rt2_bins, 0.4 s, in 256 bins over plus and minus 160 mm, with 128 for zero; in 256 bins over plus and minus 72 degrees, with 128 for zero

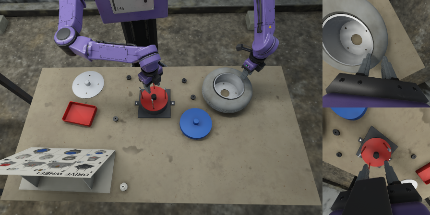R 498 51 177, 0 0 -100, 62 -79 0, 46. L 452 517 119, 0 0 -100, -55 84 0, 32. Base. Camera 968 68 957, -42 1 -91, 11 99 -3

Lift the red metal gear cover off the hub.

0 128 128 77 128 128 128 130 174 146 132 128 128 110 168 128 128 128
